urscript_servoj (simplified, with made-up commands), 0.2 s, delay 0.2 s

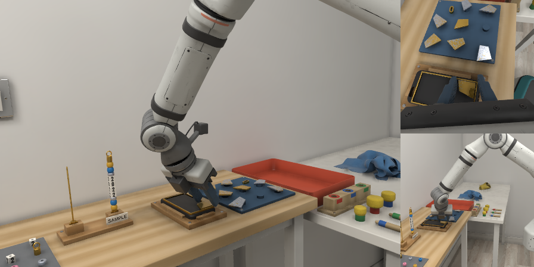R joints -33 50 93 -51 48 -54, 625 217 41, 35 -47 -81, -81 -59 0, 40. Torso joints 544. Camera -109 401 320, 96 -23 -17, -24 -97 -5
servoj([-0.5838, 0.8688, 1.6209, -0.8956, 0.8454, -0.9404])
rq_move(162)
set_torso([0.544])

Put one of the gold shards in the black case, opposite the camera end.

servoj([-0.5732, 0.8402, 1.6435, -0.9088, 0.8239, -0.9707])
rq_move(174)
